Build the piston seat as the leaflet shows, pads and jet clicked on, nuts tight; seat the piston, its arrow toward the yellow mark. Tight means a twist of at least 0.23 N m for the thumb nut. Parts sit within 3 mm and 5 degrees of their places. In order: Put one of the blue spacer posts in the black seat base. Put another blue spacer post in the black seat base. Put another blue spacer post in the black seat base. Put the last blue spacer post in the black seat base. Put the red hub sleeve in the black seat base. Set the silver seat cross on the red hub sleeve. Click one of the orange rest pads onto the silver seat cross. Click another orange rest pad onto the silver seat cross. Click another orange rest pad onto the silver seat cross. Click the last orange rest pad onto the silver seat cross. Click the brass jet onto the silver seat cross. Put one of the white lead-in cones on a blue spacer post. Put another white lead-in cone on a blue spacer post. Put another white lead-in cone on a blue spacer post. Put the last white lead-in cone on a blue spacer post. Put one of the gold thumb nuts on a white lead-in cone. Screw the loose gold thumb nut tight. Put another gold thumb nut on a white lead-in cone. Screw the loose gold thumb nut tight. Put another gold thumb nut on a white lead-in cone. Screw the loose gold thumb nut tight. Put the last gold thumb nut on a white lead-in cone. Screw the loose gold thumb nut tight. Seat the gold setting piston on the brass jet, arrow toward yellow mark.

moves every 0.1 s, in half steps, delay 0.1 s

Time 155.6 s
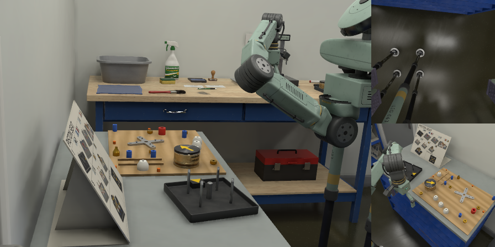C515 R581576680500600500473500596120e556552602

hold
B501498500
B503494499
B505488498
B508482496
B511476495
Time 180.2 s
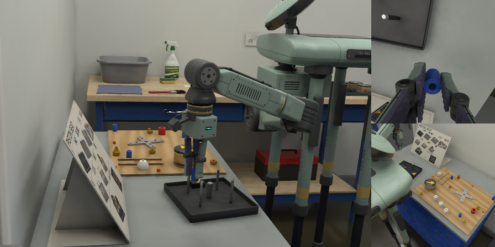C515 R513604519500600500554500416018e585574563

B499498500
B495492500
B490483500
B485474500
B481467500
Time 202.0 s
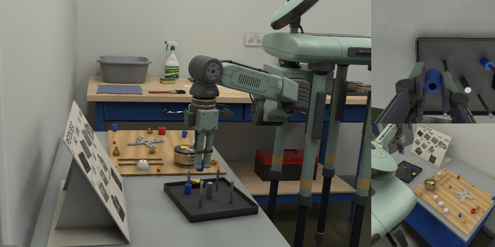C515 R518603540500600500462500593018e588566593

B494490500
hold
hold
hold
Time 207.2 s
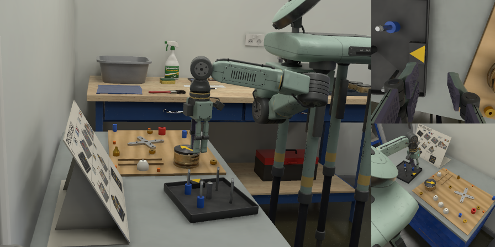C515 R514610598501600499457501590036e603563599

R491506617503496500500
R491504620e478482504
R491504617503496500500e466496497
R492506622e454508491
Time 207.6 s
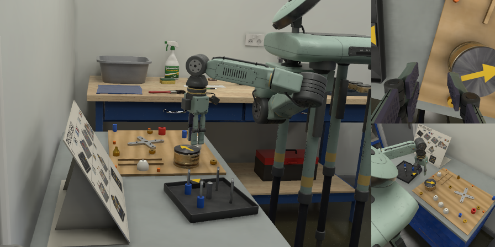C515 R512611621500600499455501589036e599562599

R492508622503496500500
R491506617502496499500e433500497
R491504617502496499500e422504498
R491504620e416498504
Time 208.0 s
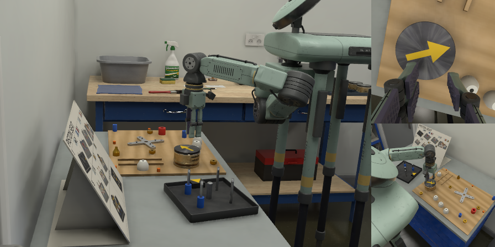C515 R511612646501600499453501588036e585563598

R491506617501496502500e407502508
R493504619e400500516
R491506620503496500500e388508522
R492506622e378514532
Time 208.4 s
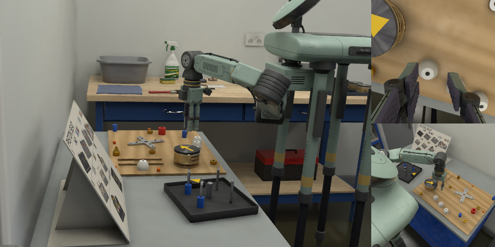C515 R509613670500600499451501587036e565562601

R491506620502496499500e376512543
R491504617e380510555
R493504619503496500500e386506568
R491504617503496500500e396500575
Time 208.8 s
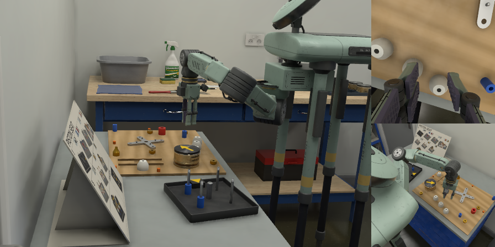C515 R507614694501600499449501586036e540564611

R490504616501496502500e398506584
R492506605e414504582
R495504585503498500500
R497502557
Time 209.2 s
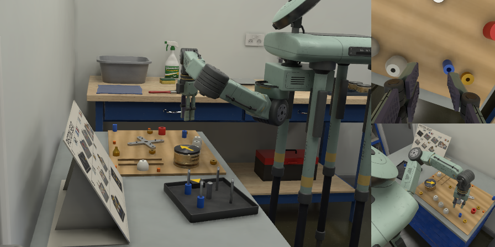C515 R505615716501600499447501585036e522563628

R498500528
R497500510
R497500500500500500500
hold
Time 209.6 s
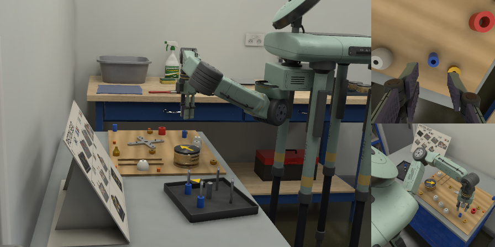C515 R505615720500600500447500584036e520563631

R500504500
R500520500
R500540500
R498548501
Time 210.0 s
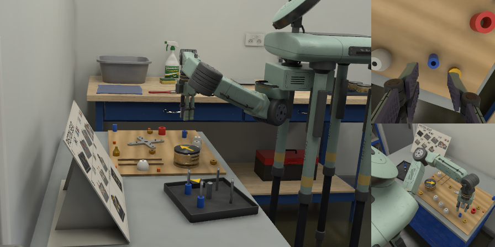C515 R505619720501600500447500585036e519564631

R498544501
R500526500
hold
hold
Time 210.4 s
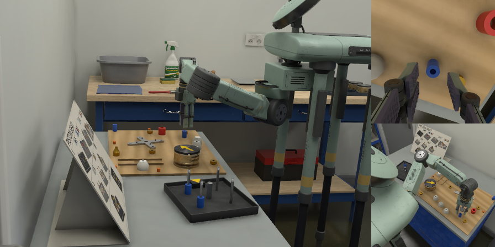C515 R505625720501600500447500585036e518567631

R500500500
R500504500
R499514498
R499528498
R500540500
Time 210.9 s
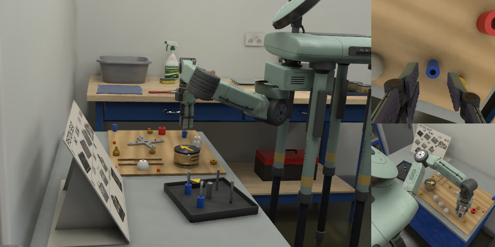C515 R505627720500600500447500585036e518568630

R501542502e496512498
R500532500
R499518498
R500506500
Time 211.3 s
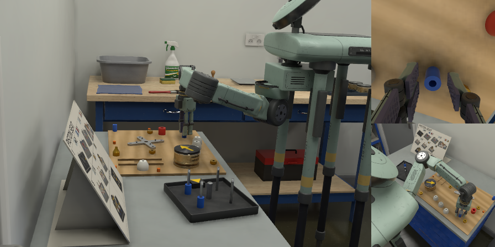C515 R505634720501600500447501585036e517570630

hold
hold
R500500500500500500474
hold
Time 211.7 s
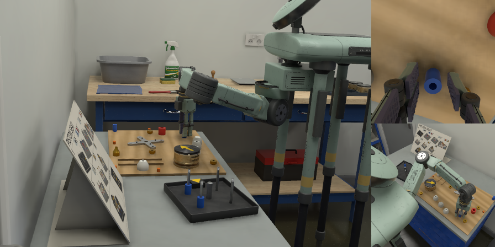C515 R505635720500600500447500585036e517571630

hold
hold
hold
hold
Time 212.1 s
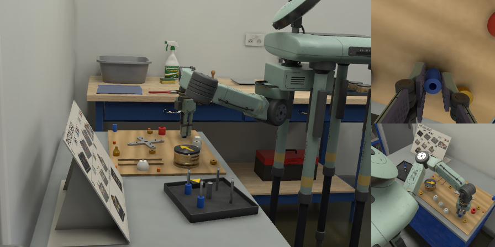C515 R505635720500600500447500585018e517571630

hold
hold
R500480500
R500454500
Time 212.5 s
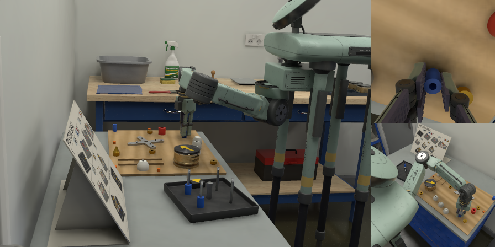C515 R505635720501600500447500585018e517571630

R499422498
R501406492
R506408471e532464479
R509426444
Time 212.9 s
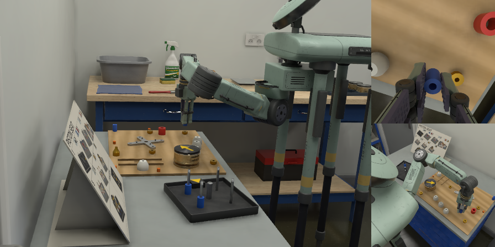C515 R505616717500600500447500585018e521564629

R515456415500502500500
R518478395500506500500
R520492384
R520494381499504498500e590536417
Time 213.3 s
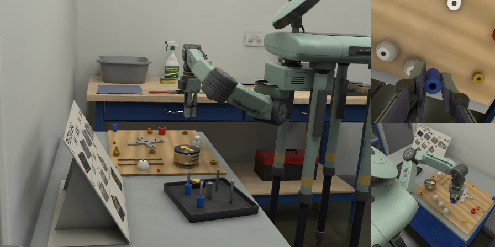C515 R508610701499600501449499586018e531566617

R522496380497504500500e612512426
R521496383497504500500e619504436
R522494380499504498500e629500446
R522494380499504498500e634496457
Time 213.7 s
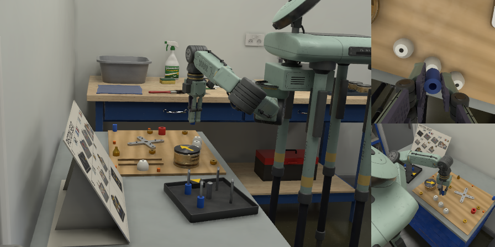C515 R513609677499600501451499587018e553570602

R522496380499504498500e634494470
R521494383497504500500e629490483
R520494381497504500500e622486495
R521494379497504500500e613490502
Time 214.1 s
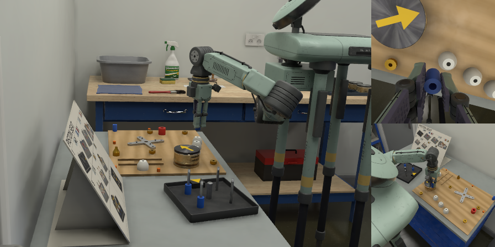C515 R517607653500600500454500589018e580570595

R522494380500504500500e602494508
R520494381500504500500e587498511
R520494381497504500500e576490516
R520494381497504500500e565490517
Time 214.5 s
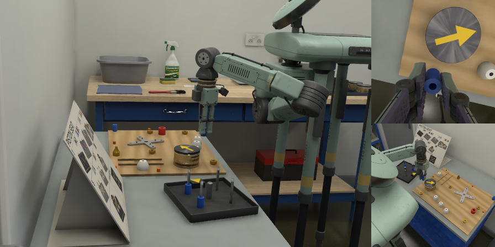C515 R523606625500600501457499590018e605569597

R520494384498504501500e548502512
R520494381498504501500e541498512
R519496383497504500500e532488514
R520494384497504500500e521492509
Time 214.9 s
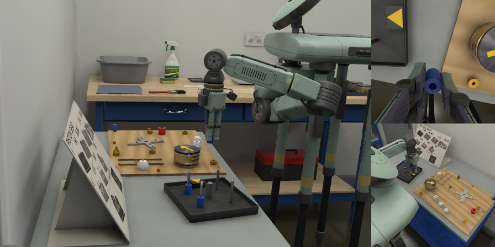C515 R527605604500600501459499591018e613569599

R519494387497504500500e510506500
R518496393498504501500e502512496
R513498416
R509498444497502500500
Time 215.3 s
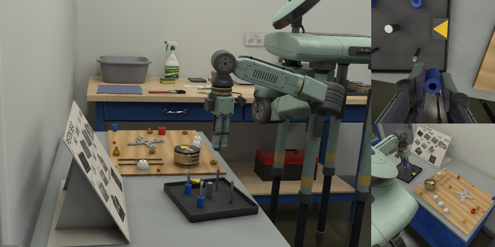C515 R531604581500600501462499592018e615570600

R503498470
hold
R497502500
hold
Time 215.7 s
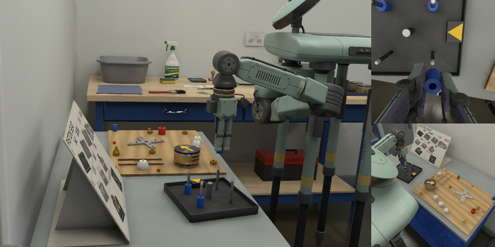C515 R532603577500600500462500593018e615570599

hold
R500500500
R500506500
R500520500
R500536500
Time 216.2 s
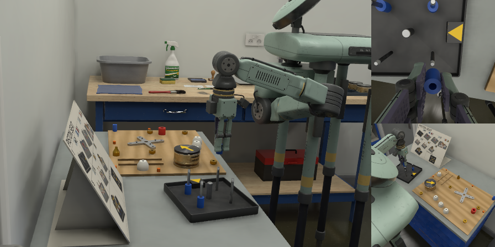C515 R532605577500600500462500593018e615571599

R500546500e510510500
R500544500e512494506
R502534499e510488507
R502522499e506492505
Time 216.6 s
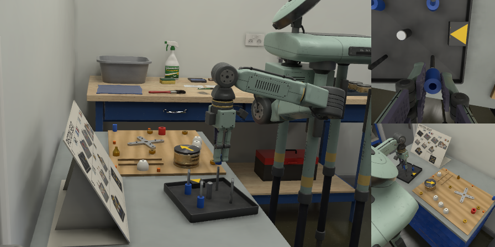C515 R532613577500600500462500593018e616572599

R500516500e504500502
R500512500e502504499
hold
R500502500
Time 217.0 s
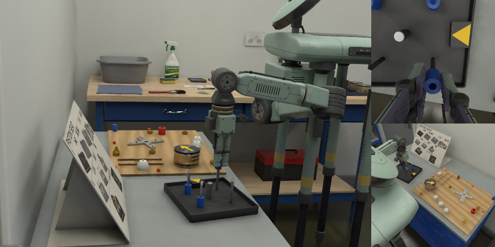C515 R532616577500600500462500593018e617572600

hold
hold
R500518500
R500538500
R500560500
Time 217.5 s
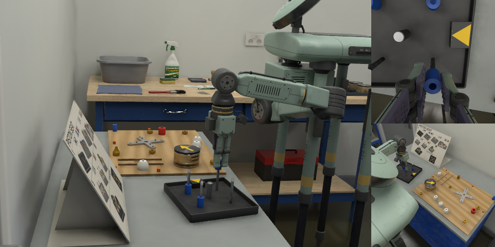C515 R532617577500600500462500593018e618572599

R500570500e506528495
R500564500
R500548500
R500526500
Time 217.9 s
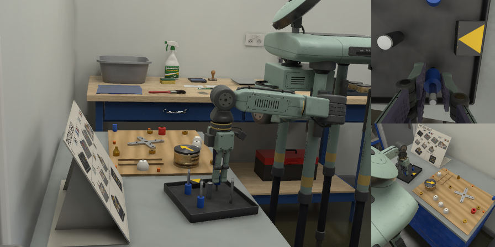C515 R532630577500600500462500593018e619578598

R500516500500500500515
hold
hold
hold
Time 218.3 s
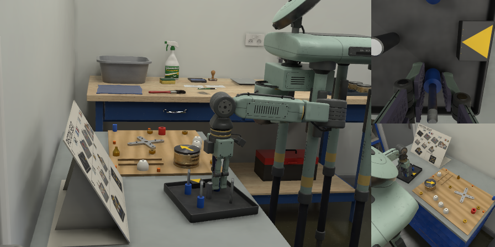C515 R532634577500600500462500593024e619580598

hold
hold
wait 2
R500480500
R500454500
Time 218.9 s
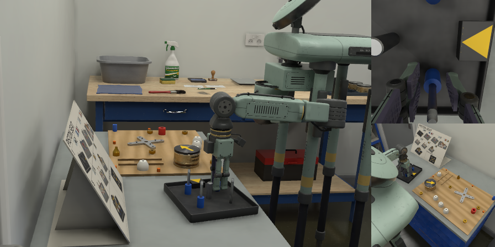C515 R532634577500600500462500593033e619580598

R500422500e493460507
R498406501e490450510
R494404509e485448511
R485416521500500500503
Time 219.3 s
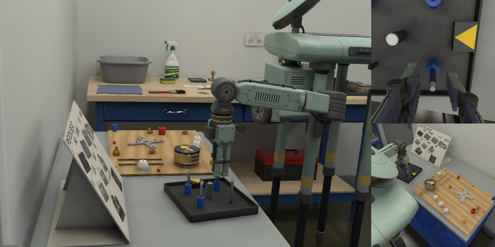C515 R532618577500600500462500593033e617571600

R470448544
R453476569e466476497
R443498588e458478496
R436502596e449480495
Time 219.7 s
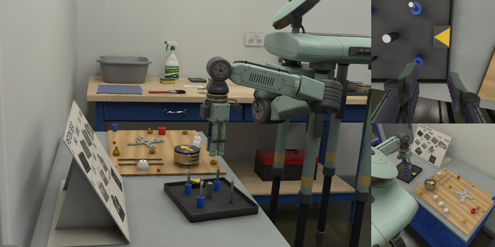C515 R525608587500600499462501593036e611565600

R432504601e441482494
R434504600e435482495
R436506599e427500489
R436506599e418514486
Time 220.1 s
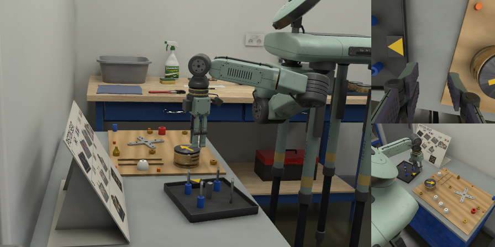C515 R512609605501600499462501593036e601562599

R436506599e414506493
R436506599e415490505
R434504600e409488511
R433504598e399512507
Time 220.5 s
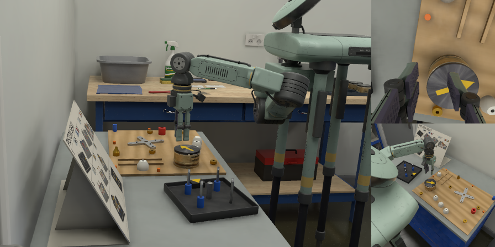C515 R497610628501600499462501593036e579562598

R435504597
R435506597
R437504597
R437504597e401508537
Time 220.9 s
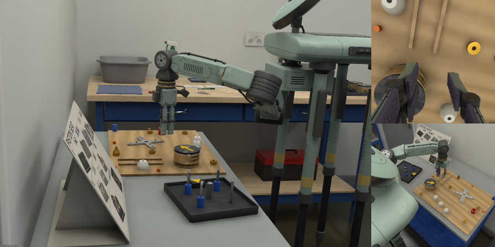C515 R484611648501600499462501593036e557562603

R435504597e397518542
R433506598
R434506600
R436504599501500502500
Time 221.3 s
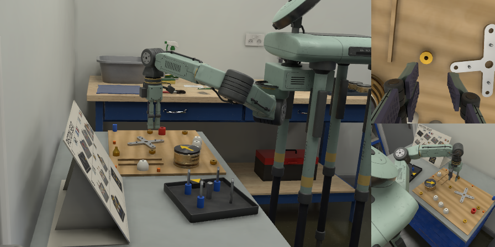C515 R470612668501600499462501593036e537565613

R436504599e420498573
R435506597e424496580
R434504600e427500587
R434504600e431506592
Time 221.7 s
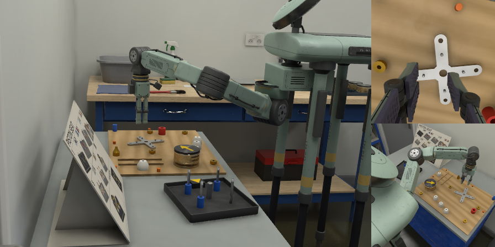C515 R457613688501600500462501593036e520565630

R433504598e437508597
R433504598e441512602
R435506597e447514608
R435506597e453512618
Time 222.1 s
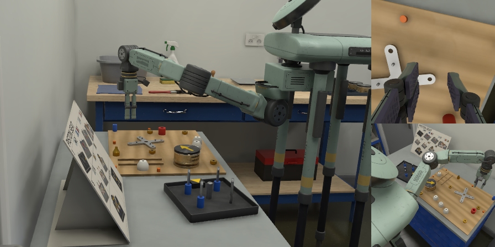C515 R443614708501600500462501593036e507567651

R435504594
R440504588
R452504570
R467502546
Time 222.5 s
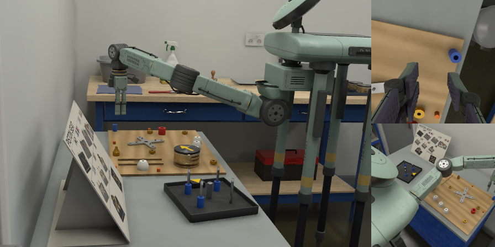C515 R432615725501600500462501593036e502570671

R481500519
hold
hold
R499500498
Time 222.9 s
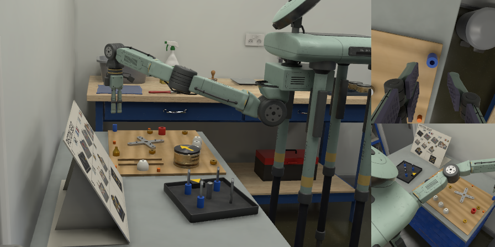C515 R427615731501600500462500593036e500572681

hold
hold
R499512498
R500526500
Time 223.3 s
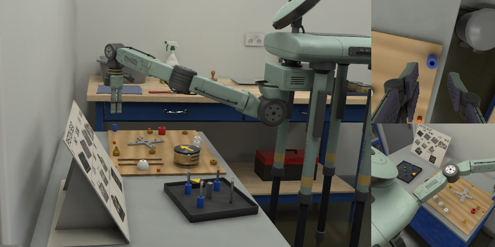C515 R427616731500600500462500593036e500572681

R502542499
R502548499e495514484
R502542499
R500528500
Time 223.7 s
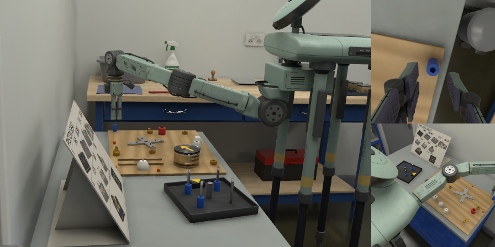C515 R427625731500600500462500593036e500575678

R500514500
hold
R500500500
hold
R500504500
R500520500
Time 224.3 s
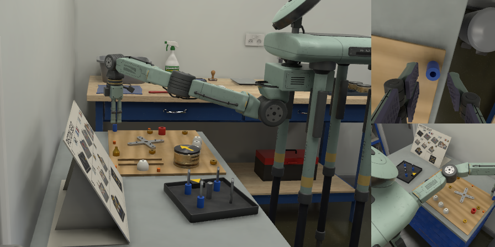C515 R427626731500600500462500593036e499576677

R501536502
R501540502
R500530500
R500518500
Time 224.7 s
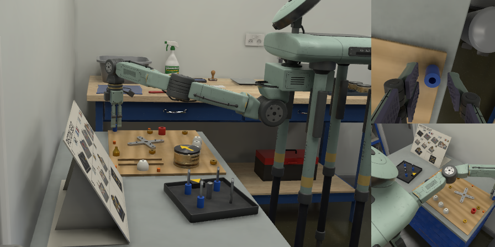C515 R428633731500600500462500593036e499580676

R500510500
hold
hold
R500500500500500500473
hold
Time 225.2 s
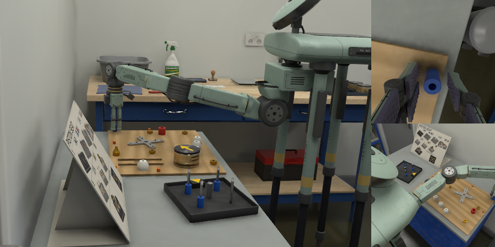C515 R428635731500600500462500593036e498581675

hold
hold
hold
hold
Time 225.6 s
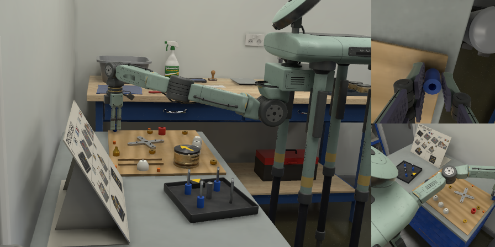C515 R428635731500600500462500593019e498581675

hold
hold
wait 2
R500480500
R500456500
